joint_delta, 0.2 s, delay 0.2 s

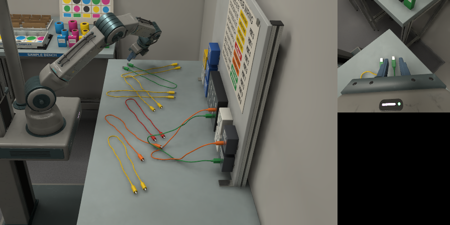R joints -19 48 39 80 8 64 -100, 401 474 55, -47 33 -82, 58 81 -1, 29. Torso joints 444. Base. Camera 495 -1257 968, 5 81 -59, 100 -3 4

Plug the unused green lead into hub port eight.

R500516493523489463488499 B500500500
